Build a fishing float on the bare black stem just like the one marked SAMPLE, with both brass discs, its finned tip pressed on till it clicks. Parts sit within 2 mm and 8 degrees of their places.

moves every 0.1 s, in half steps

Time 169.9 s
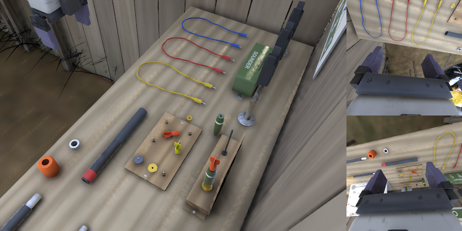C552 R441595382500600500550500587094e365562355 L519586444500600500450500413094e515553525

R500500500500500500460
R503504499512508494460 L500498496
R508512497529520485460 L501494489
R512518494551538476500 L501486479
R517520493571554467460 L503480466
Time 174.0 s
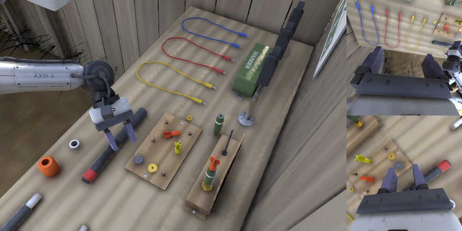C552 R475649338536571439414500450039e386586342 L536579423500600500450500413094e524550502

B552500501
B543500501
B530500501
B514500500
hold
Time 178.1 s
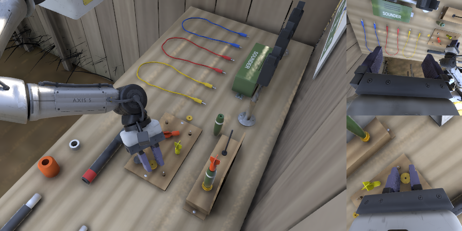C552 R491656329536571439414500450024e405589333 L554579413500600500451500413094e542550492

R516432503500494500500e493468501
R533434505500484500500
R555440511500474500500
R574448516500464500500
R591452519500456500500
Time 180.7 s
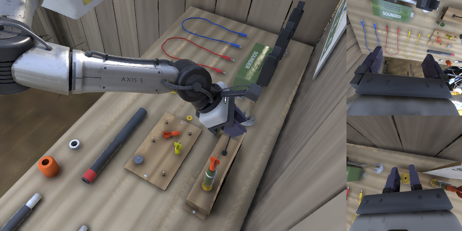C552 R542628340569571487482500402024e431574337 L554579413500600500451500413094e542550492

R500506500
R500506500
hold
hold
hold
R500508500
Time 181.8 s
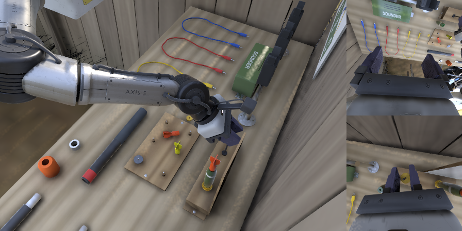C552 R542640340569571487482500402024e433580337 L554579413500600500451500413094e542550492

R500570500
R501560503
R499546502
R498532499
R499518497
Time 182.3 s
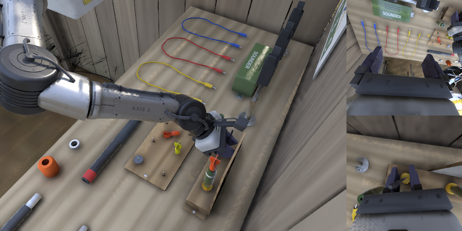C552 R542655340569571487482500402024e435589338 L554579413500600500451500413094e542550492

R500508500
hold
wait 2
R500500500500500500511
hold
hold
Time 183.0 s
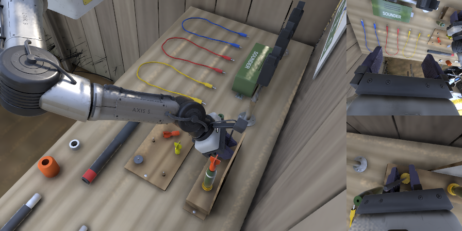C552 R542656340569571487482500402027e436589338 L554579413500600500451500413094e542550492

hold
hold
hold
R496498500
R490494502
R479488503
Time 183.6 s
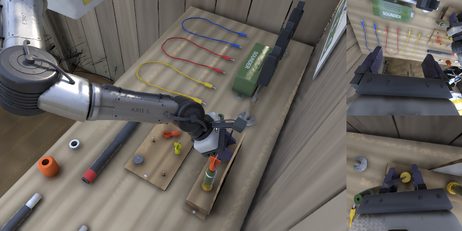C552 R541655340569571487482500402035e435589337 L554579413500600500451500413094e542550492

R463482507
R455480514500508500500
R453482519500520500500
R458488526500534500500
R468490533500548500500e502514501
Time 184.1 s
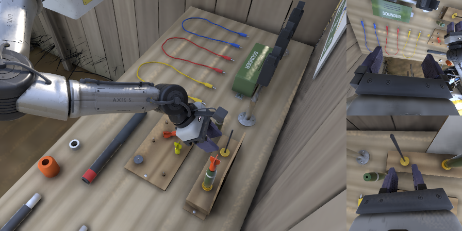C552 R531651343568571480472500404035e425590335 L554579413500600500451500413094e542550492

R476496540501560498500e528514507
R482500542501566498500e553516515
R481504544500570500500e569520522
R480506546499572502500e576516526
R479506548499572502500
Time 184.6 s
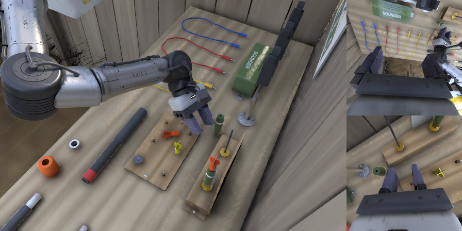C552 R523650355543571444420501440035e438594339 L554579413500600500451500413094e542550492

R478506549499572502500
R478504549500570500500
R478508549500568500500e572520544
R478512545501562503500e567496541
R483514539501550503500e558484537
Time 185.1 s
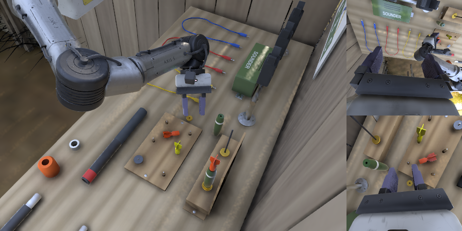C552 R517652368501571429400501499035e457598349 L554579413500600500451500413094e542550492

R490516526499536502500e541482526
R493518514500522500500e528492520
R497516507500510500500e514496511
R499510502e510490507
R500506500e505490503
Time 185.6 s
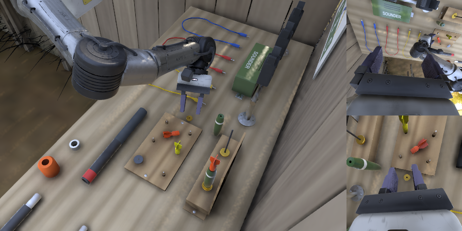C552 R516656372488570430402500518035e464595354 L554579413500600500451500413094e542550492

hold
hold
hold
hold
R500506500
R500514500e508494506
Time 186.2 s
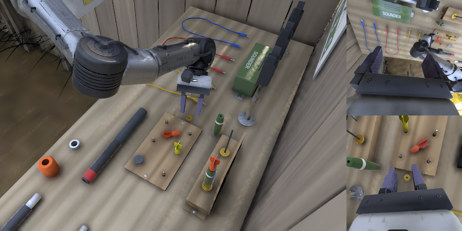C552 R516657372488571430402500517035e464595354 L554579413500600500451500413094e541550492

R499524502502500501500e510486507
R499526502
R500526500
R500526500
R500516500
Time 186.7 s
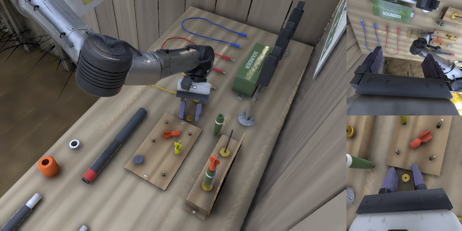C552 R516664372488571431402500517035e466595355 L554579413500600500451500413094e542550492

R500508500
hold
hold
R500502500500500500477
hold
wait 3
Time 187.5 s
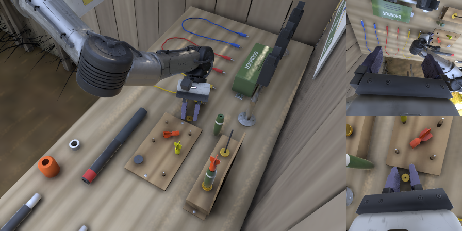C552 R516664372488571431402500517025e466596356 L554579413500600500451500413094e542550492

hold
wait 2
R500500500
R500496500500500500490
R502484496500496500500
R507466490500490500500
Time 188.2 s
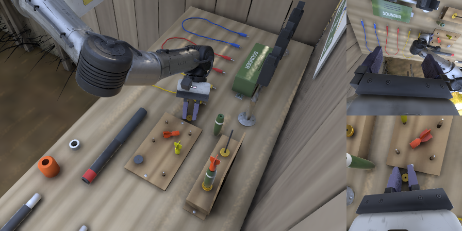C552 R516664372488571431401500517018e466595355 L554579413500600500451500413094e542550492

R514450480500478500500
R523434471500464500500
R530426461500452500500
R536422453500442500500e448432466
R540426450500434500500e439434466
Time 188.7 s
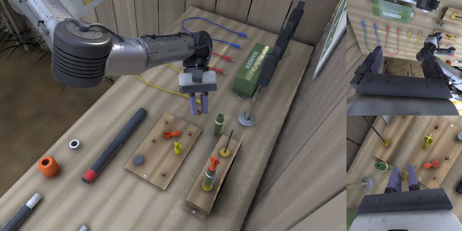C552 R523645363514571431402500480018e457581348 L554579413500600500451500413094e542550492

R540430450500432500500
R540436450500430500500
R541442451500430500500
R541450453501430498500
R539458452501430498500
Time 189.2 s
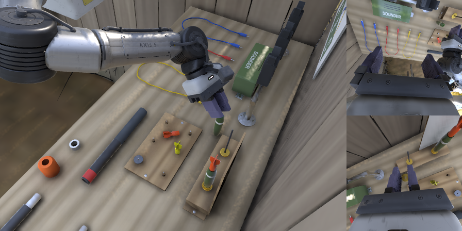C552 R533630352549571450430499429018e438571340 L554579413500600500451500413094e541550492

R535468455500434500500
R531480459502440501500e472488493
R526490468501452498500e486490497
R518500477501464498500
R511510487500478500500
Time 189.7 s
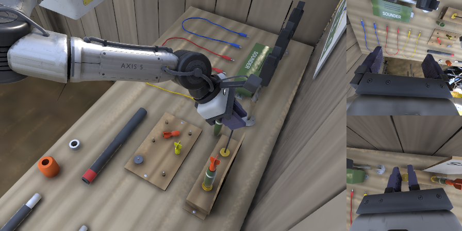C552 R541624341569571485479500402018e431569338 L554579413500600500451500413094e542550492

R505514494
R501512498500498500500
R500508500
hold
hold
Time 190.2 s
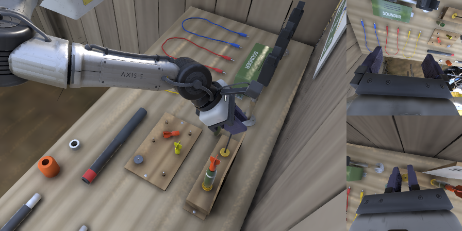C552 R542626340569571488483500402018e432570338 L554579413500600500451500413094e542550492

R500500500
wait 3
R500502500
R500506500
R499508502
R499508502
R500508500
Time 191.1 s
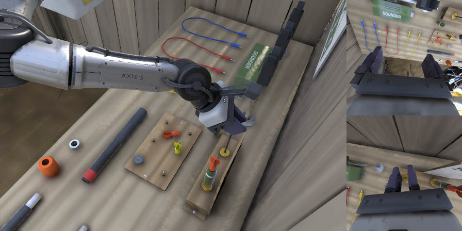C552 R542628340570571488483500402018e432571338 L554579413500600500451500413094e542550492

R500508500
R500506500
hold
hold
hold
R500508500
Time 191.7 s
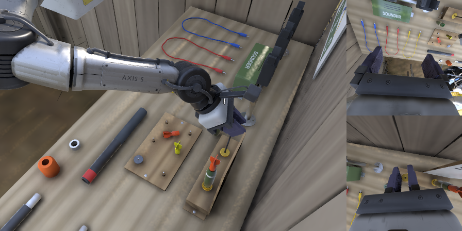C552 R542629340569571488483500402018e432572338 L554579413500600500451500413094e542550492

R500520500
R500534500
R500548500
R500562500
R500570500
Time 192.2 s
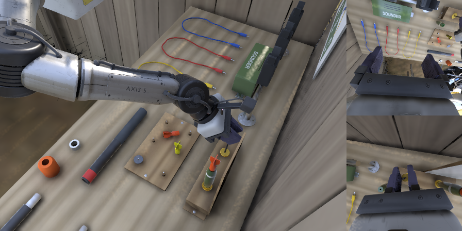C552 R542640340569571488483500402018e434577338 L554579413500600500451500413094e542550492

R500566500
R498558499
R498544499
R500530500
R500516500
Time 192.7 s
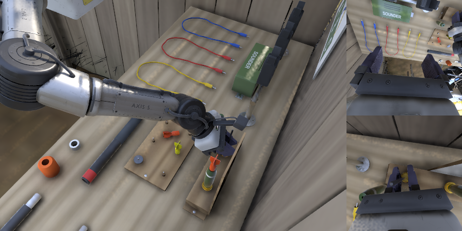C552 R542653340569571488483500402018e436586338 L554579413500600500451500413094e542550492

R500506500
R500502500
hold
hold
R500500500500500500524
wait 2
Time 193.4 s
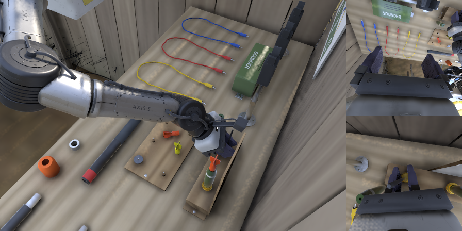C552 R542654340570571488483500402020e436586338 L554579413500600500451500413094e542550492

hold
hold
hold
R497498501
R490492502
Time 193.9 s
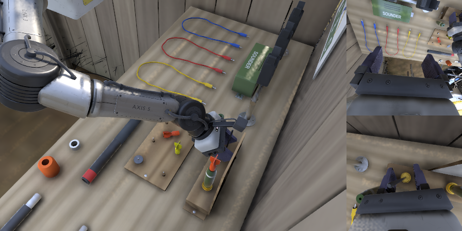C552 R541654340569571488483500402042e436586338 L554579413500600500451500413094e542550492

R481482502
R471472504
R463460507
R457452510500502500500
R464450518500506500500
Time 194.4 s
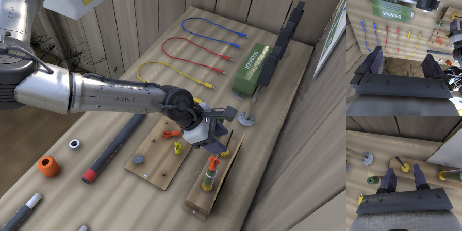C552 R533646342569571487482500402042e426582335 L554579413500600500451500413094e542550492

R481454531500514500500
R504462546500524500500
R526470557500532500500e549486513
R537478560501534498500
R537490551501530498500
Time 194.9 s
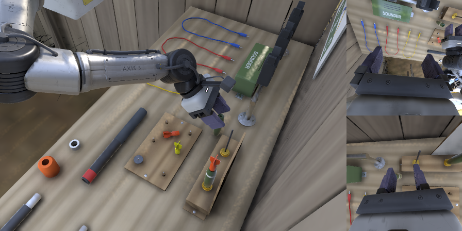C552 R534637352566571474463500407042e433579337 L554579413500600500451500413094e541550492

R525502536500522500500
R512510521499512502500
R506512510500506500500
R504508502500502500500
R500504500
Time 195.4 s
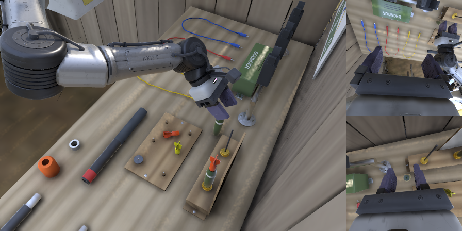C552 R539638359561571464450500414042e441580340 L554579413500600500451500413094e541550492

hold
hold
hold
R500506500
R500512500
R500522500
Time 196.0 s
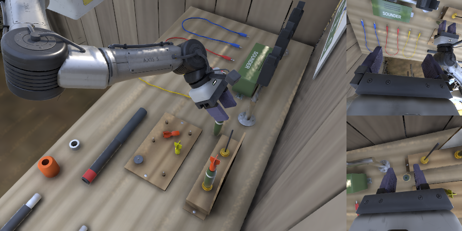C552 R539640359561571464450500413042e442581340 L554579413500600500451500413094e542550492

R500530500
R500540500
R500546500
R500544500
R500538500
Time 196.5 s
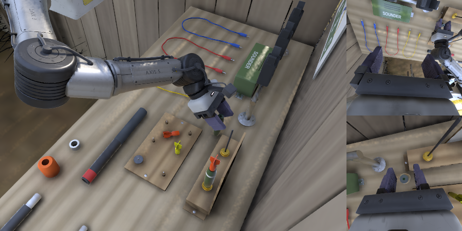C552 R539651359561571465450500413042e443587341 L554579413500600500451500413094e542550492

R500528500
R500520500
R500512500
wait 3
R500500500500500500473
hold
hold
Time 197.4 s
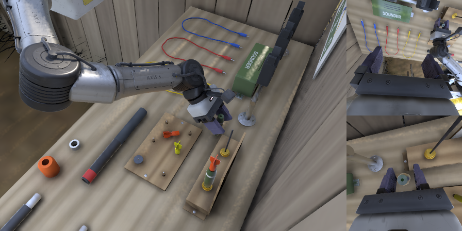C552 R539655359561571464450500413042e444590341 L554579413500600500451500413094e542550492

hold
hold
hold
hold
hold
R500498500
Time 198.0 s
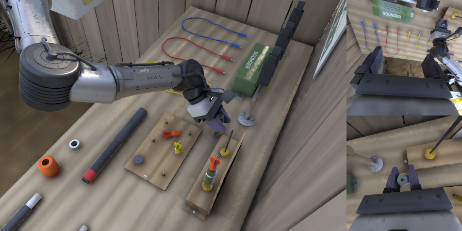C552 R539655359561571464450500413022e444590341 L554579413500600500451500413094e542550492

R500492500
R496478500500504500490
R489460499500510500500
R482440496500524500500
R474420494500538500500e503454504
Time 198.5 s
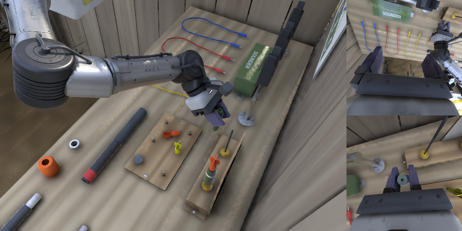C552 R537648359559571461445500416022e443586340 L554579413500600500451500413094e542550492

R471410491500552500500
R472406484500562500500
R483410476500568500500
R496418467499572502500
R511428459499574502500
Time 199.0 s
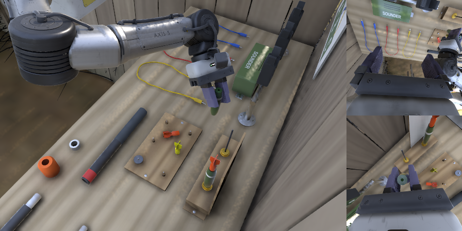C552 R531623354527571435408500462022e449574344 L554579413500600500451500413094e541551492

R524440454500574500500
R531458455500566500500
R533478460499552502500
R526494470497534501500e544500533
R515504483498518499500
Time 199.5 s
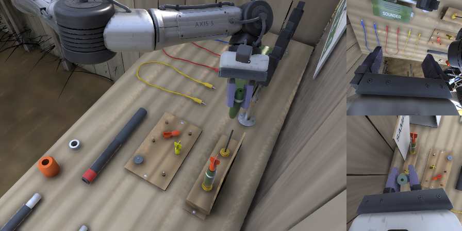C552 R538613343490571430401500514022e464572355 L554579413500600500450500413094e541551492

R506510492498508499500
hold
R500504500
hold
hold
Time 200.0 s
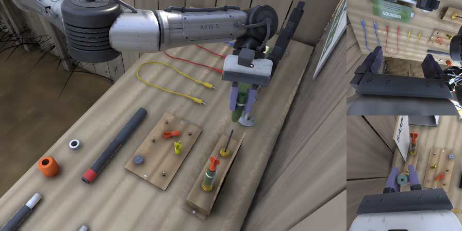C552 R539615342488570430402500517022e465573356 L554579413500600500451500413094e541550492

hold
R500500496
R498502490
R496506485
R495508482
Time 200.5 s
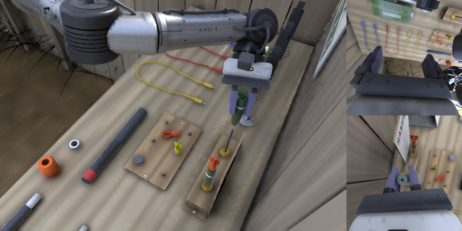C552 R538616339488570430402500517022e465574355 L554579413500600500451500413094e541550492

R497510483
R498510486
R499508493
hold
R500502500
hold
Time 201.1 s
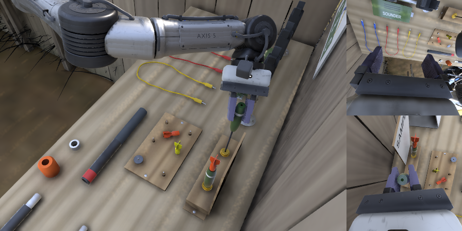C552 R538617337488570430401500517022e464575354 L554579413500600500451500413094e541550492

hold
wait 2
R500502500503500499500
hold
R499504502
R499506502
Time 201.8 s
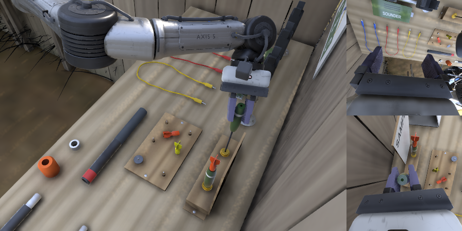C552 R538618337488571431402500517022e464575354 L554579413500600500451500413094e541550492

R500508500
R500508500
hold
R500502500
hold
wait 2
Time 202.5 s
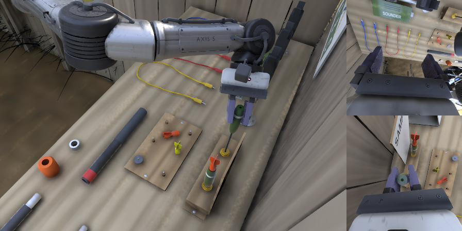C552 R538620337488571431402500517022e464576354 L554579413500600500451500413094e541550492

R500508500
R500518500
R500532500
R500546500
R500560500
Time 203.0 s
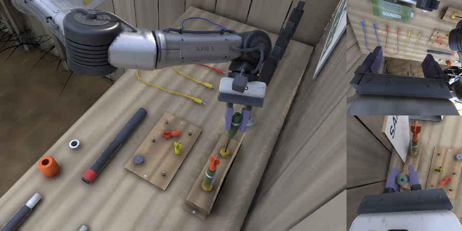C552 R538626337488571431402500517022e464580354 L554579413500600500451500413094e541550492

R500568500
R500566500e509530504
R500556500
R502540501
R500530500
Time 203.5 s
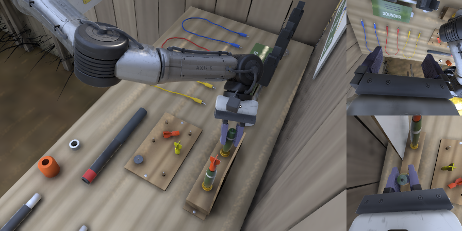C552 R538643337488571431402500517022e466588355 L554579413500600500451500413094e542550492

R500514500
R500508500
hold
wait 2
R500500500500500500519
hold
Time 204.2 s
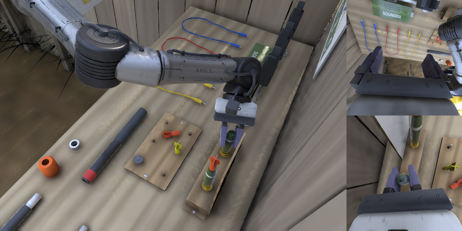C552 R538644337488571431402500517022e466589355 L554579413500600500451500413094e542550492

hold
hold
hold
hold
R499494502
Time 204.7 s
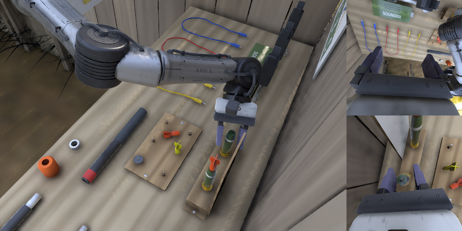C552 R538644337488571431402500517041e466589355 L554579413500600500451500413094e542550492

R501486503
R502472505
R502456510
R499444515502502501500
R498438519504504500500
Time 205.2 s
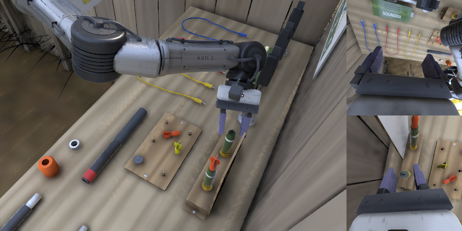C552 R538633340487572432402500518041e466584355 L554579413500600500451500413094e542550492

R487450523510512498500
R472474522518524495500e485482490
R455504525529536492500
R441526525538546485500e458510468
R436542527541554480500e446518460
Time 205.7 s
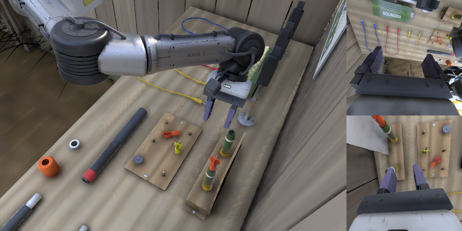C552 R529631346479585452409501542041e460582350 L554579413500600500451500413094e541551492

R433548528541556475500e431528453
R434548530539556470500e413534449
R435550529536556466500
R438548528534556463500
R441544525529556458500
